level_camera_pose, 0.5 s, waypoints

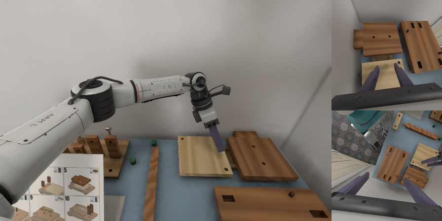R 326 175 124, 0 100 0, -20 0 98, 128. L 201 430 411, 42 89 -19, -4 -19 -98, 54. Base. Camera 532, 0 56 83, 100 0 0
R582544281500600500480500598128 L550608353542589481496481402054 B500500500

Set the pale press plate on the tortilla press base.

R579554289501600500549499587066 L528605353529593478448496415104 B499500500
